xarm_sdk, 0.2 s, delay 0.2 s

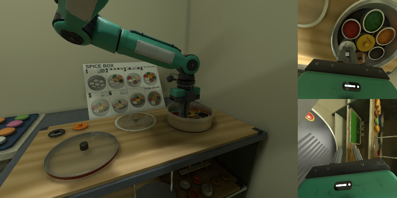R 51 96 519, 22 81 -55, 28 48 83, 34. L 467 284 883, 0 1 -100, 66 -75 0, 13. Base. Camera -72 239 1127, 89 32 -31, 34 -94 -2
right.set_servo_cartesian([50.8, 95.8, 519.2, 123.5, -7.2, 160.3])
right.set_gripper_position(266)
left.set_servo_cartesian([466.5, 283.9, 882.9, -179.9, -0.4, 41.0])
left.set_gripper_position(97)
base.move(0.0, 0.0, 0.0)

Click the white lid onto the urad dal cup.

right.set_servo_cartesian([51.5, 96.2, 519.3, 123.5, -7.3, 160.2])
left.set_servo_cartesian([466.0, 284.3, 871.1, -179.8, -0.3, 41.0])
left.set_gripper_position(220)
